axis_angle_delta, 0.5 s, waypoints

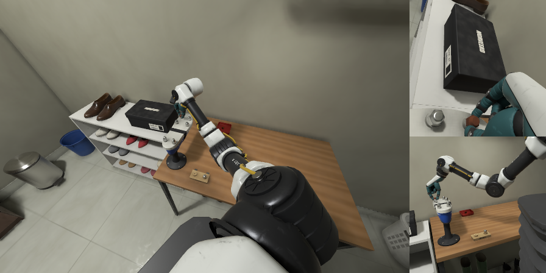R 582 -438 209, -1 -1 -100, 100 -3 -1, 3, tips 16 34 124, 15 61 125, 6 44 68, -10 40 60, -21 40 54. Base. Head -47 45. Camera 56 -65 687, 47 -51 -72, -73 -68 1

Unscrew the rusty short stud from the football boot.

position: 0.1 0.1 0.0; rotation: 0.02 0.00 1.00 50.4; gripper: 0.0; thumb: 0.0 0.5 -0.1; index: 0.1 -0.6 -0.2; middle: 0.0 0.0 -0.4; ring: 0.0 0.0 -0.3; little: 0.0 0.0 -0.3
base: 0.0 0.0 0.0
head: 0.1 0.0
